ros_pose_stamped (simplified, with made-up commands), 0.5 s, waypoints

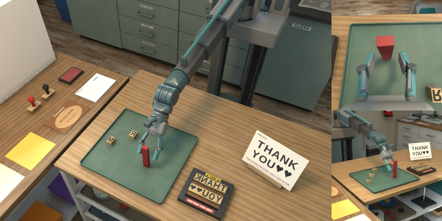R 943 -33 66, 71 2 -70, 3 -100 0, 53. Camera 1484 329 997, -60 -32 -73, -47 88 0
pose: {position: {x: 0.9435, y: -0.0334, z: 0.0657}, orientation: {x: -0.923, y: -0.012, z: -0.385, w: 0.005}}
gripper: {position: 0.0525}

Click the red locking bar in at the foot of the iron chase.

pose: {position: {x: 0.9431, y: -0.0221, z: 0.0647}, orientation: {x: -0.869, y: 0.267, z: -0.398, w: -0.121}}
